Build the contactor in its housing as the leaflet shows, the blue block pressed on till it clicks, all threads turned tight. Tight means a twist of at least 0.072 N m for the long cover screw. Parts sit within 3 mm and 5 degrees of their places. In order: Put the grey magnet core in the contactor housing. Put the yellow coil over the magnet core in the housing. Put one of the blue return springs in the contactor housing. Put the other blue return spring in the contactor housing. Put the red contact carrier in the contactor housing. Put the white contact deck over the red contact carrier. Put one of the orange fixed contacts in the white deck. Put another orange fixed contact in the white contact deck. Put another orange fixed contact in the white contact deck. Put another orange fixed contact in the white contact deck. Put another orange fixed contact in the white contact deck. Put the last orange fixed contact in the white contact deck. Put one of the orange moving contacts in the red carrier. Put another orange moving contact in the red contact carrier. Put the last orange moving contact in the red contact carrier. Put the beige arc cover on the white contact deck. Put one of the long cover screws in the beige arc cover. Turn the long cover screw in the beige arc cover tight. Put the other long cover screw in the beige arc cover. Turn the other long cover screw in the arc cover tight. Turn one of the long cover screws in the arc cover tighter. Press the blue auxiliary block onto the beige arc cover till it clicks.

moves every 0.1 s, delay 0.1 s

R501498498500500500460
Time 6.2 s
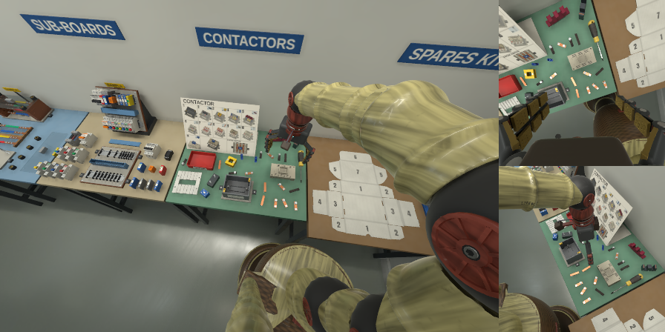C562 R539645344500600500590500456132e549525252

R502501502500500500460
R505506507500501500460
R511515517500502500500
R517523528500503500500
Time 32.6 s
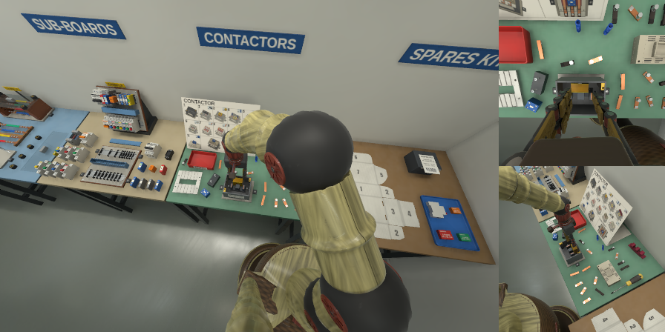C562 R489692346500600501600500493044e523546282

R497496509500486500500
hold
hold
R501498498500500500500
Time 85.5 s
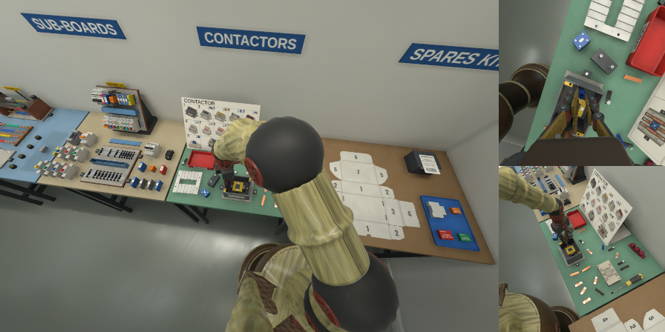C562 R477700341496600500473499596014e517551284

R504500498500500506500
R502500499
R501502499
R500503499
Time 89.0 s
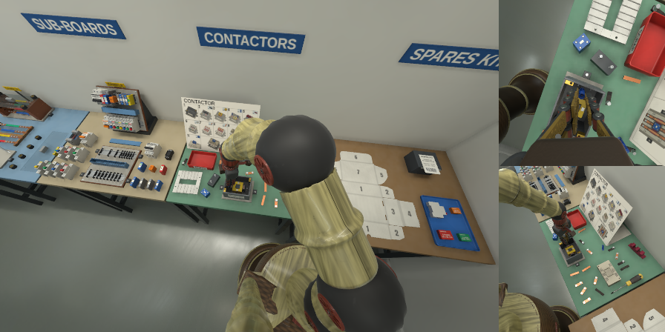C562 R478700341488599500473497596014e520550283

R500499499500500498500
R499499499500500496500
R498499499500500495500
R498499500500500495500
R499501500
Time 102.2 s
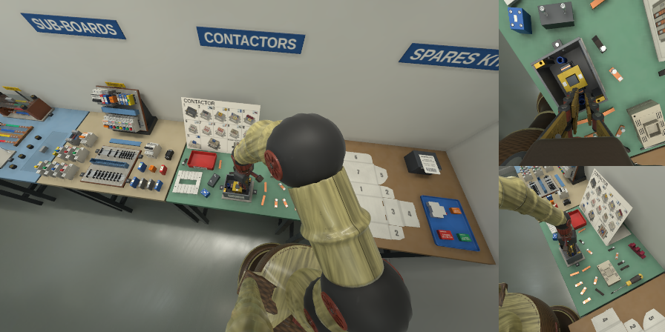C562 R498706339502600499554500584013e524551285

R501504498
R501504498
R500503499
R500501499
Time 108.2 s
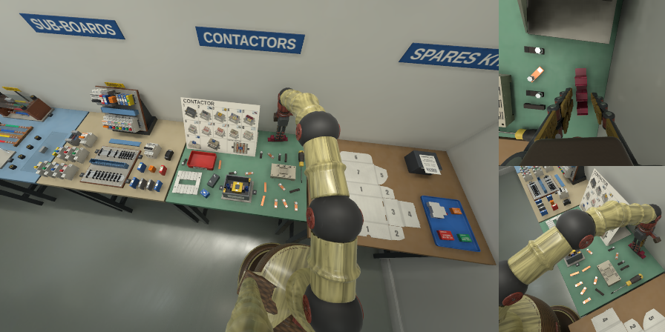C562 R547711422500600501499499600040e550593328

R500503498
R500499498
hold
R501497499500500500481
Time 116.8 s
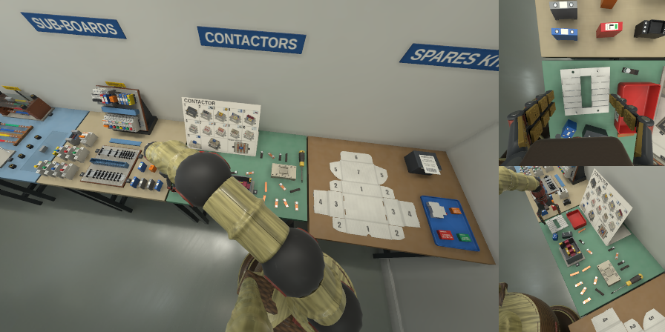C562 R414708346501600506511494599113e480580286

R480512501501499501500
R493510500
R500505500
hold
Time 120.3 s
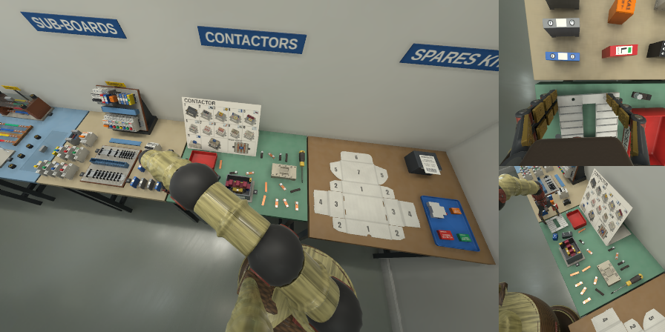C562 R404719347500600507510493599102e474592288

R523464496
R536468494500501499500
R546472492
R549473492500501498500
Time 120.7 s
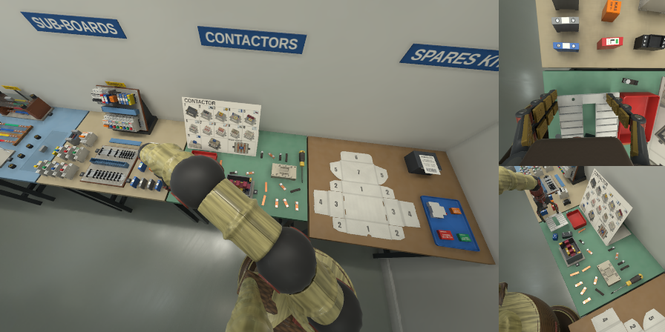C562 R412707346500600507510493599102e481579286

R551475491500501498500
R552477491500502498500
R553478492
R554481491499501498500
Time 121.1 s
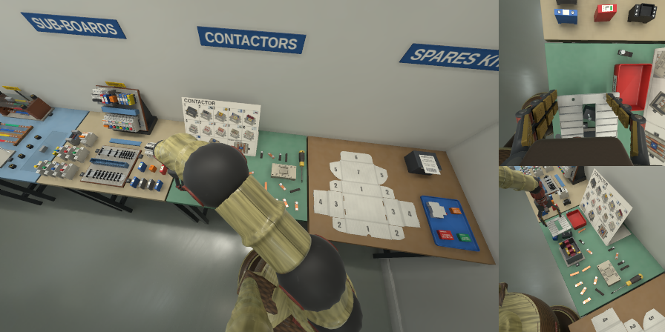C562 R432698343500600508512492599102e492563282

R555484491499501498500
R555488491
R554492491500501498500
R553495491500502498500
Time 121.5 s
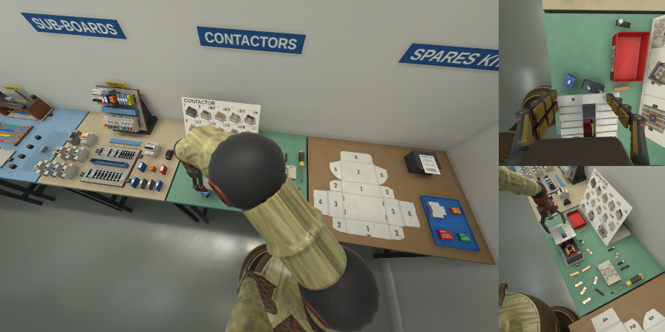C562 R453692340501600507513493599102e505552278

R545499493
R534503494
R519507496
R508508498
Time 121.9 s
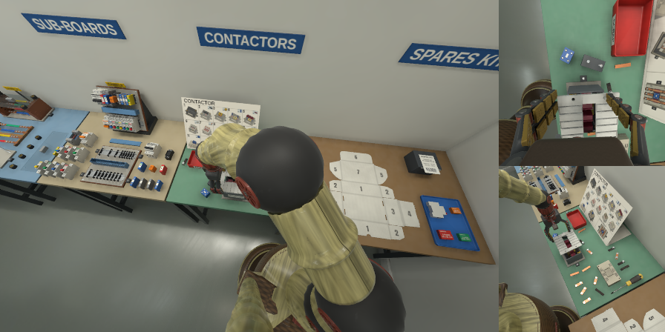C562 R469692338502600507514493599102e514547276

R502505499
R500501499500500499500
hold
hold
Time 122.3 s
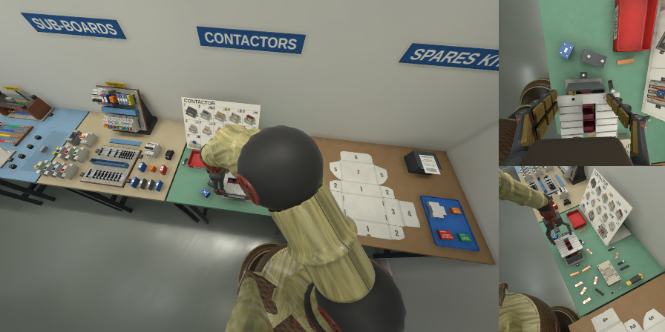C562 R473695337503600507515493599102e514548277

hold
hold
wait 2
R501501499501500501500
R502505499501500502500
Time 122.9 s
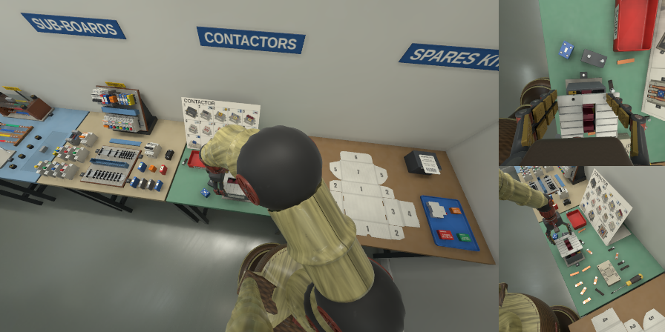C562 R473695338503600507515493599102e513548277

R502507498501500502500
R501506499
R500506499
R500508499
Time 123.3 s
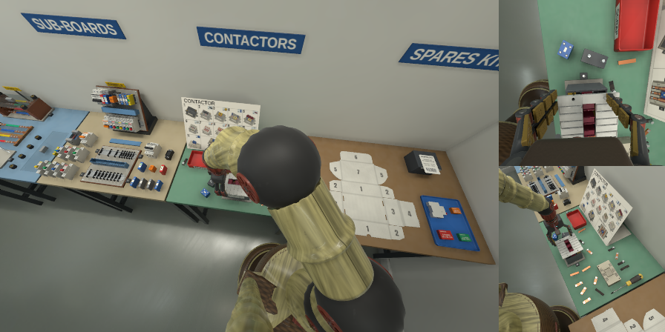C562 R473699338501600508515492599102e513549278

R500509498
R500508498
R500505499
R501504499
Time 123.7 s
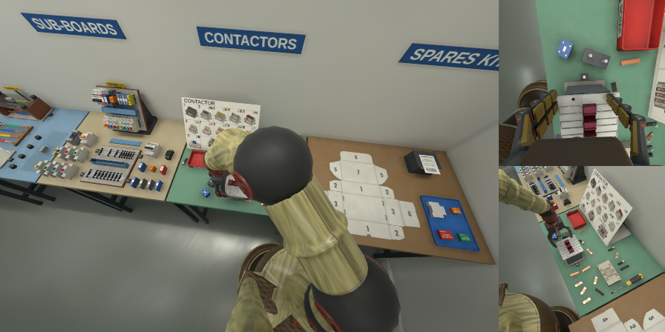C562 R473703337501600508515492599102e512551280

R501503499
R501502498
hold
R501500499500500500500
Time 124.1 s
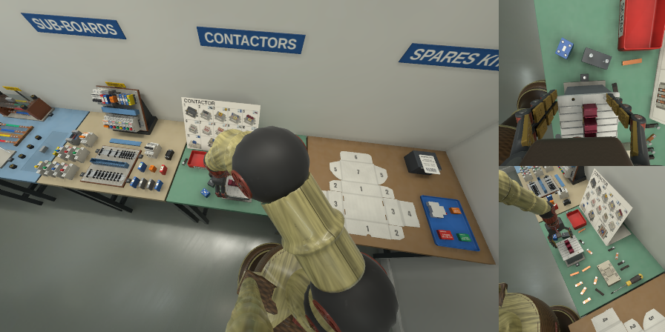C562 R473704338501600508515492599102e511553281

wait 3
R501500499501500500510
R501500499501500500508
hold
hold
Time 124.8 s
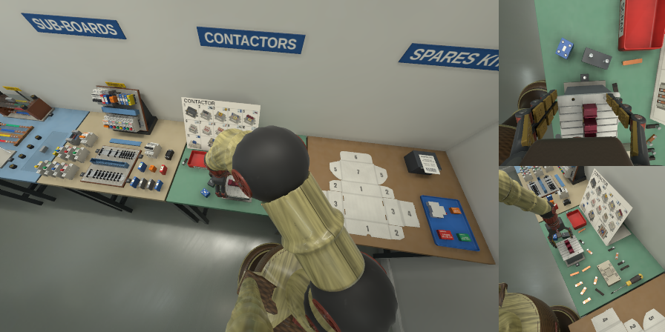C562 R473705338500600507515493599102e511553281

hold
R500498498
hold
hold
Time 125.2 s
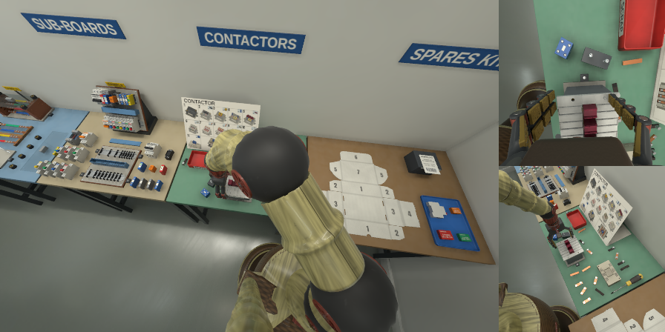C562 R473705338500600508515492599110e511553281

hold
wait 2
R500490499
R501481499
R501470499
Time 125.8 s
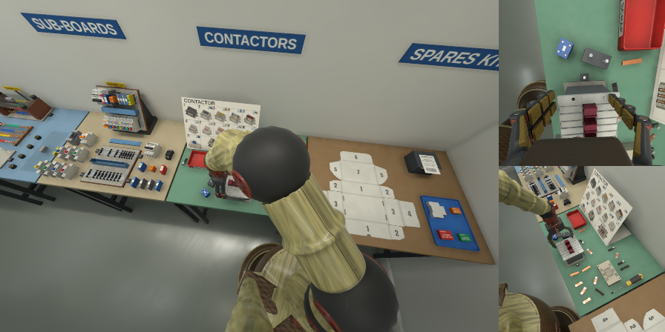C562 R473703338500600508515492599110e512552280

R504467498500501500460
R515470501499504500460
R529479503499509500460
R543489505498513500500
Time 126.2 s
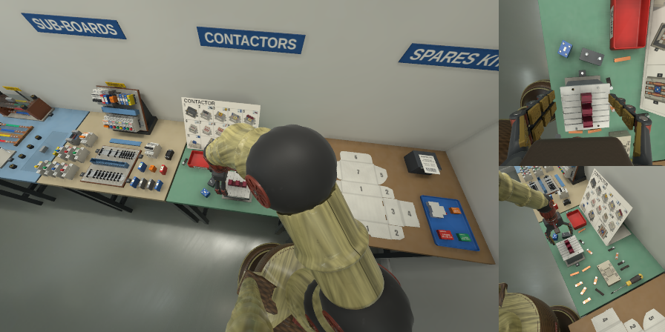C562 R475693338500600508516492598110e517546276

R551495506499515500500
R555500505499516500460
R555502505499516500460
R554505505499516500460
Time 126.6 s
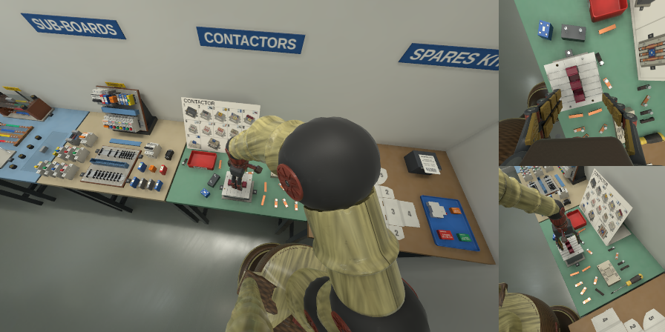C562 R496691341500600505538495592083e526543275

R554509505499516500460
R553514505499516499460
R552518505499516499464
R550521505499515500500
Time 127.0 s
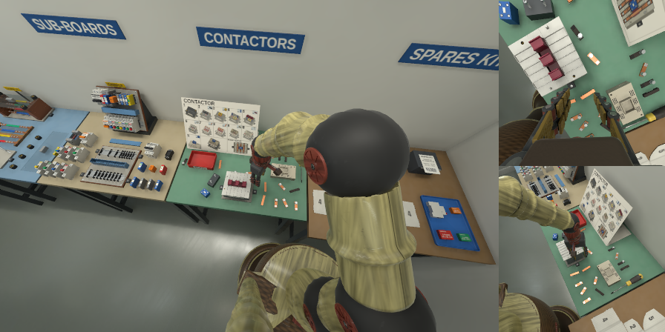C562 R517695343501600503558497582047e535543279

R549523505499515500500
R548523505499514500500
R545522504500513500500
R535522503500511500500
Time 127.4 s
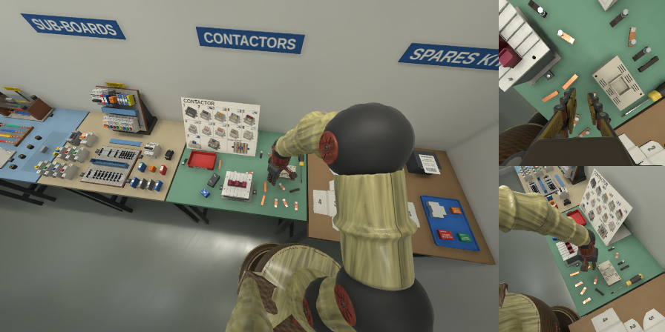C562 R537705346500600501573500568024e543548287

R524521501500508499500
R512517500
R505512499
R501505499
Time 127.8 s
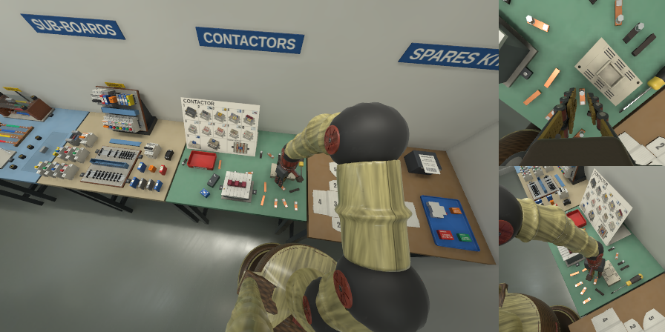C562 R545713346500600500579500561024e548553293

hold
hold
hold
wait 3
R500503499
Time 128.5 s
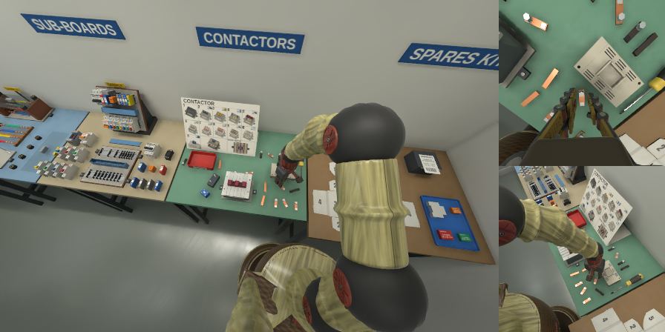C562 R545714347500600501579499561024e548554294

R500507498
R500513498
R501514499
R501511499
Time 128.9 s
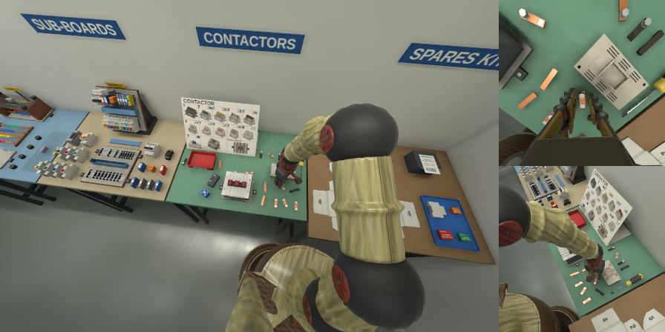C562 R545718346500600500579499561024e548556296

R501506499501500501484
R500502499
hold
hold
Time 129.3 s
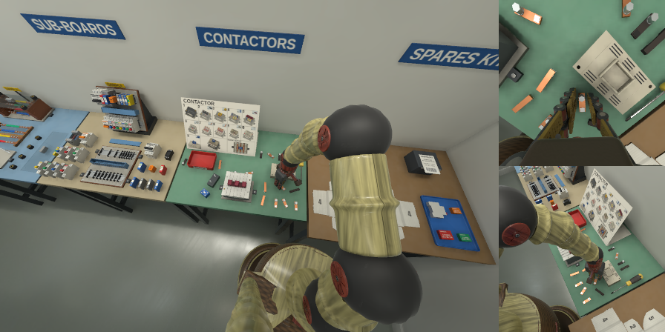C562 R545722346500600501579500561023e548559298

hold
hold
hold
hold
R500497499
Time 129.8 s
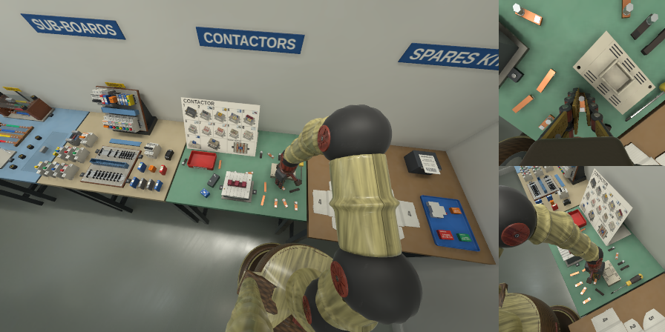C562 R545721347500600501579500561010e548559298

R499491499500501500500
R494482500500503500500
R479474501500511500500
R463471502500519500500
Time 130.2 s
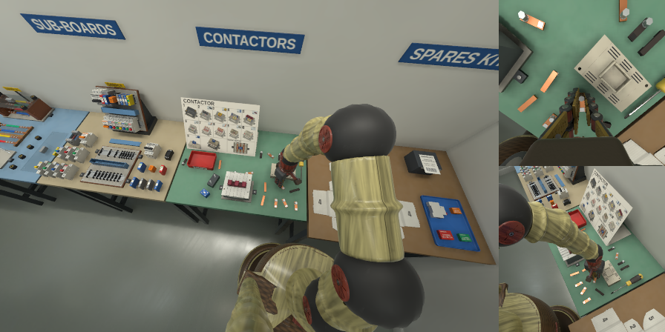C562 R543717347500600501581500559010e548557296

R451470504500524500500
R448471504499525500500
R448470506500526500500
R448470505500527501500
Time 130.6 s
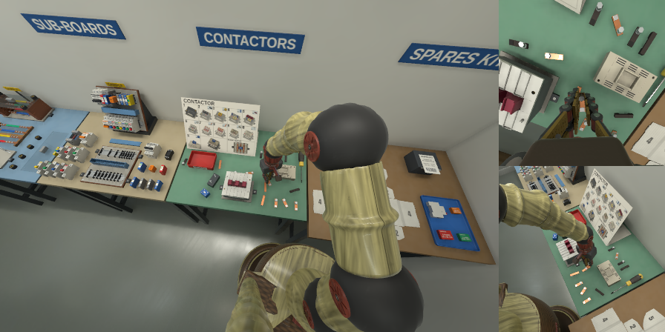C562 R525706349501600501595499530010e539551290

R449470505500526501500
R451473503499525501500
R460483503500521501500
R471495502500515501500
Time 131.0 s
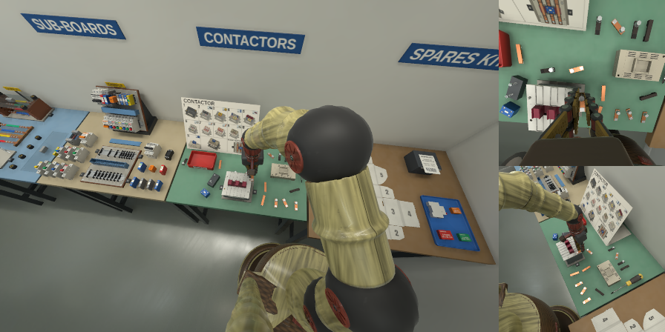C562 R507696351501600501600499499010e530548285

R485505501500508501500
R495509500
R501507498
hold
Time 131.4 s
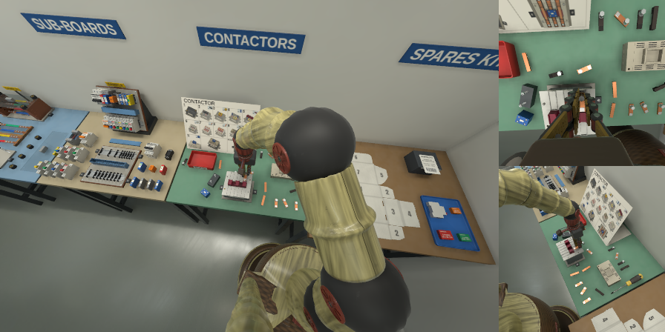C562 R499698351500600500599500485010e527550286

hold
R500498499
hold
hold
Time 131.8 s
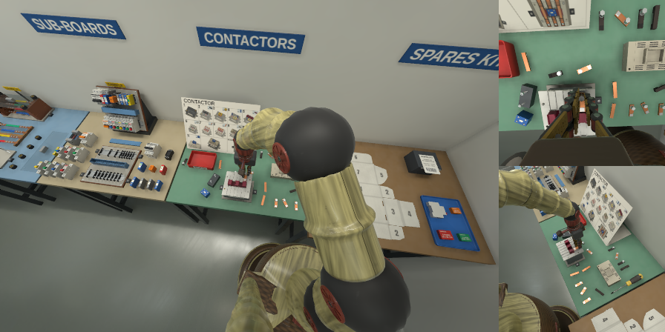C562 R499698351500600501599500485010e526550287

hold
hold
R501499499
R501501499500501500500
R501503499
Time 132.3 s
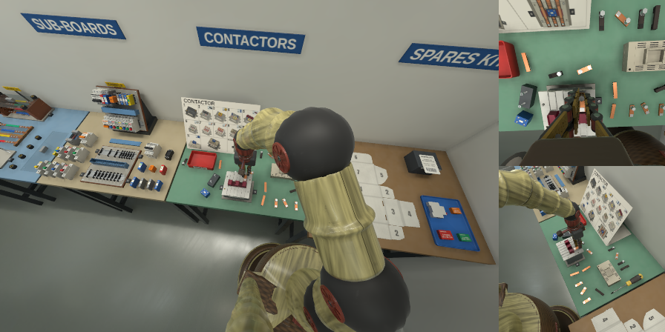C562 R499698352500600501599500485010e526550287

R500505498
R500504498
R500502498
R501500499
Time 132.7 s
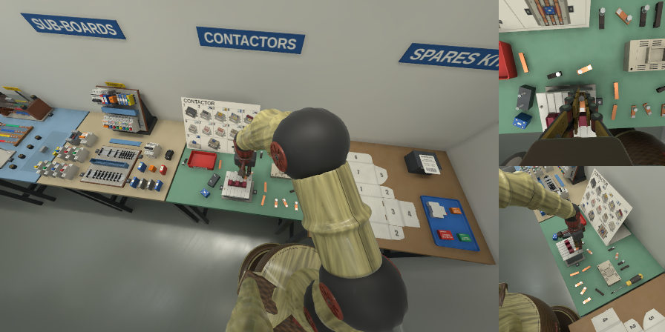C562 R499700351500600501599500484010e526551288

hold
hold
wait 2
R501499499500500500508
hold
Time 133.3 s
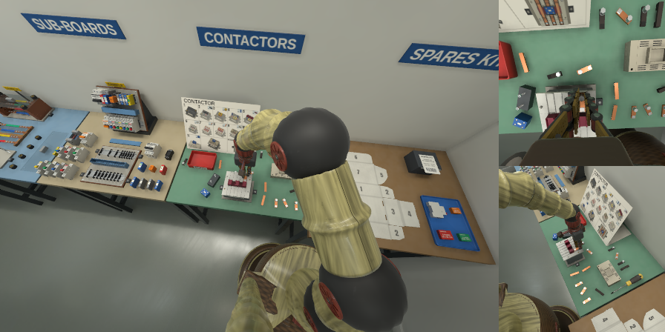C562 R499701352500600501599500484010e526552289

hold
hold
hold
hold
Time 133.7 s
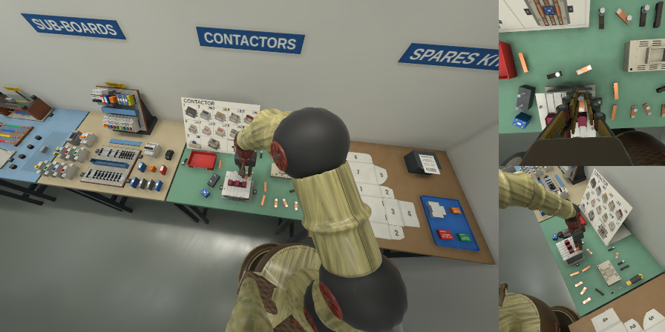C562 R499701352500600500599500484017e526552289

hold
hold
R500492499
R502486501501499500500
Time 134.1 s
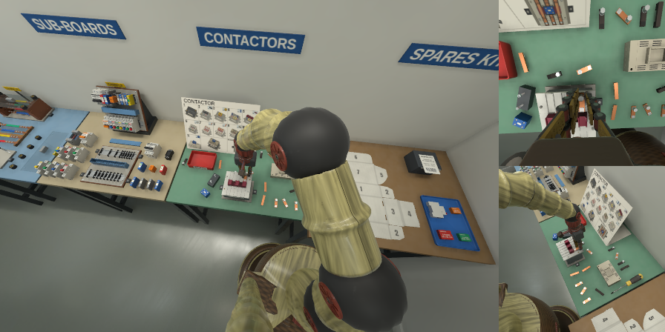C562 R499701352500600500599500484017e526552289

R511483510501493500500
R522486520500486500506
R531495531500480500500
R537506536500477500500
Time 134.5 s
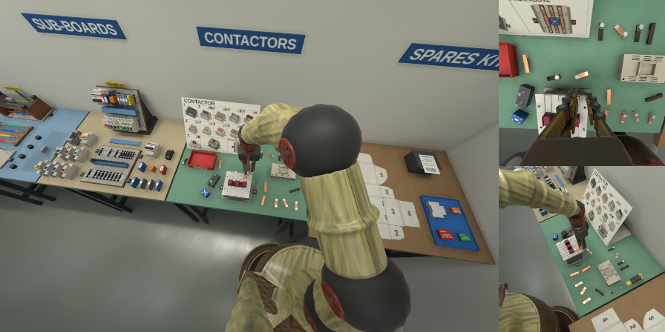C562 R503696356500600501600500493018e529550288

R538514537500476500500
R538515537500476500500
R537515536501476499500
R537515536501476499500
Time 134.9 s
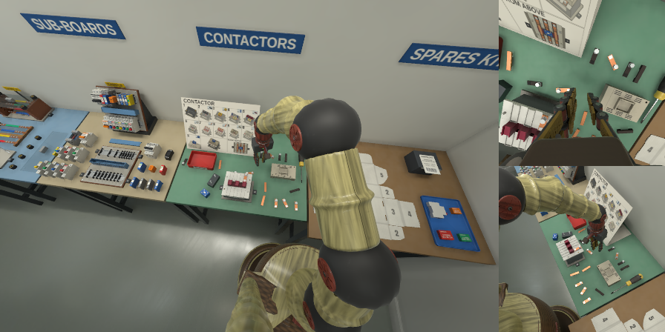C562 R519701372499600500596501530024e535556298

R536516535501477499500
R535516534501478500500
R529516528502482500500
R522515520502486500500
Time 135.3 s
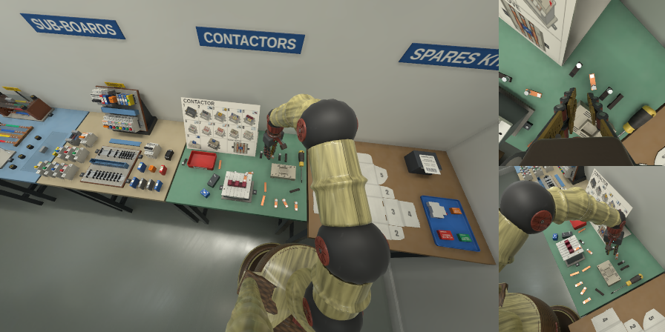C562 R533708387499600500582501558024e542566309

R512514510501492499500
R505510503
R500505499
R499501498501500500500
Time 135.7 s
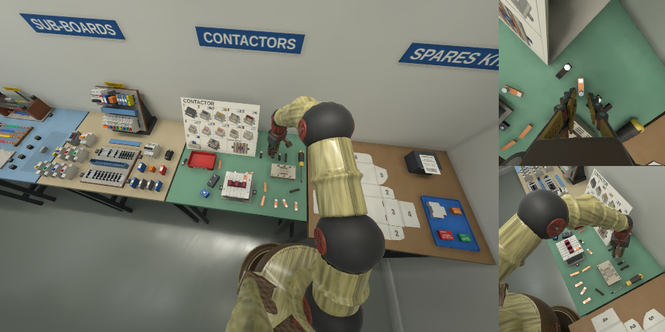C562 R538714391500600500576500565024e544572313

hold
hold
hold
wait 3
R501502498
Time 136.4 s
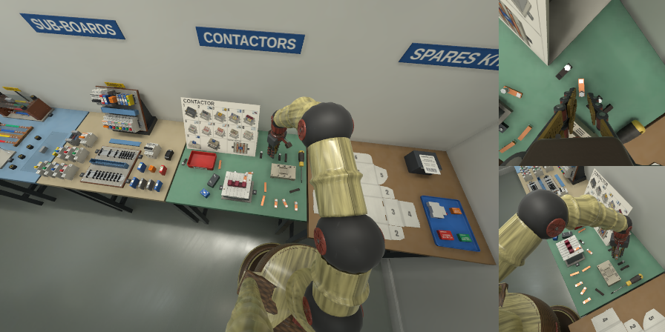C562 R538714391500600501576499565024e544572314

R501506498
R501512499
R500513500
R500512499
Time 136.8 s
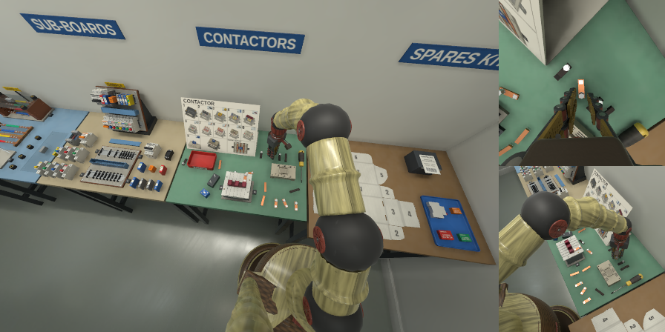C562 R538718391500600501576499565024e544574315

R500507498
hold
hold
Re499503508
